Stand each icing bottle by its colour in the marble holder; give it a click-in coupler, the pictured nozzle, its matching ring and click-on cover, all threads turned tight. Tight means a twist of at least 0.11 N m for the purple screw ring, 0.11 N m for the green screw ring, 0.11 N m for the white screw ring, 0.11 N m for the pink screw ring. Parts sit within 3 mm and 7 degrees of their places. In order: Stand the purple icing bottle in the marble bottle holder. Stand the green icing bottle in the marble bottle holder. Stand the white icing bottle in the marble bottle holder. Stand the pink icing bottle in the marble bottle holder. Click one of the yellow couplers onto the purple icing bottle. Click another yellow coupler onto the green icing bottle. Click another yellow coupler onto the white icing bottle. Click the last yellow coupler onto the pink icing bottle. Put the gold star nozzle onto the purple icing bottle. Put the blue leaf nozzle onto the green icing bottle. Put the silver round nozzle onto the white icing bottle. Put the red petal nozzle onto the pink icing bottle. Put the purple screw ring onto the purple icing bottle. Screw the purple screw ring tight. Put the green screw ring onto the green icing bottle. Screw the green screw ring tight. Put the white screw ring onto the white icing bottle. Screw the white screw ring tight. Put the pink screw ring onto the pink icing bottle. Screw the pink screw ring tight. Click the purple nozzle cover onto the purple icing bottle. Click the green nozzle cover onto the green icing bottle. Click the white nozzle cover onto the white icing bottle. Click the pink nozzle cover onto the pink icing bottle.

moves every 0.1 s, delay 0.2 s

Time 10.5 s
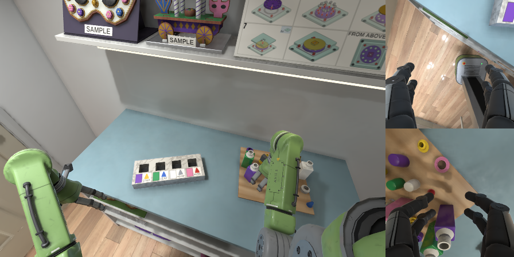C545 R575667333500600500416500445057t518463647i518536647m482536647r482463647e552625262 L401649297500600500598500519126t518574647i518426647m482426647r482574647e442613238 E490545

R500476499
R500483499
R500491499
hold
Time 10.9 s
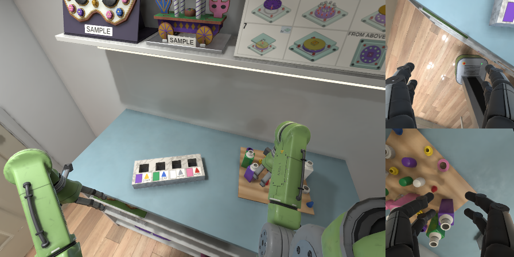C545 R575656333500600500416500446057t518463647i518536647m482536647r482463647e552618263 L401649297500600500598500519126t518574647i518426647m482426647r482574647e442613238 E490545

hold
hold
R497494507
R493490516
R490490526
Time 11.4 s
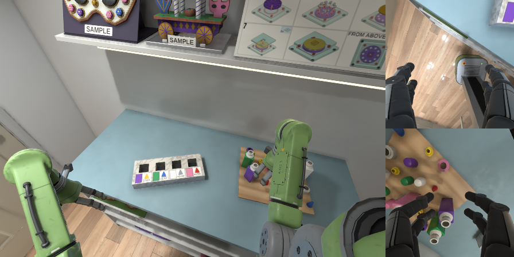C545 R575655333500600500416500446057t518463647i518536647m482536647r482463647e552617263 L401649297500600500598500519126t518574647i518426647m482426647r482574647e442613238 E490545

R488495531500501500500
R489510526e500501519
R492526517
R496532508
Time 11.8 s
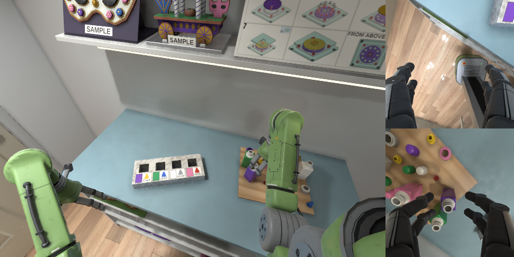C545 R571652343500600499416500446057t518463647i518536647m482536647r482463647e553614273 L401649298500600500598500519126t518574647i518426647m482426647r482574647e442613238 E490545

R499531502
R500526498
R500519498
R501509499
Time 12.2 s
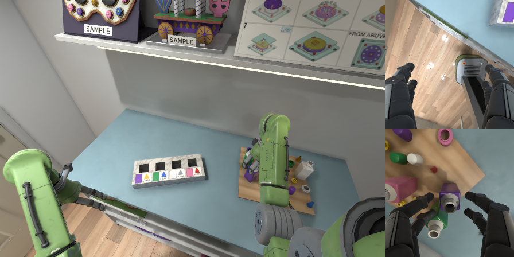C545 R569664348500600499415500447057t518463647i518536647m482536647r482463647e553620275 L401649297500600500598500519126t518574647i518426647m482426647r482574647e442613237 E490545

hold
R500500499
hold
Rt500503500i500497500m500497500r500503500
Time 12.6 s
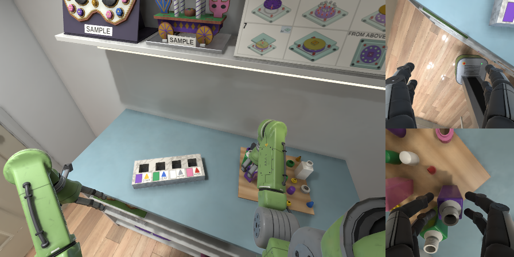C545 R569669348500600500415500447057t518463647i518536647m482536647r482463647e553623275 L401649297500600500598500519126t518574647i518426647m482426647r482574647e442613237 E490545

Rt500509500i500492500m500492500r500508500
Rt500506500i500495500m500495500r500505500
Rt500505499i500493499m500493499r500507499
R500499499t500502500i500498500m500498500r500502500
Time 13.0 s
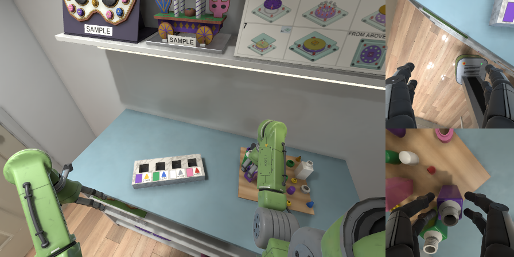C545 R569669348500600500415500447052t518466647i518534647m482534647r482466647e553623275 L401649297500600500598500519126t518574647i518426647m482426647r482574647e442613238 E490545

Rt500505500i500495500m500495500r500505500
Ri500501500r500504500
Rt500500499m500499500r500505500
Rt500504499i500493499m500494499r500506499
Rt500509498i500485497m500487497r500512497
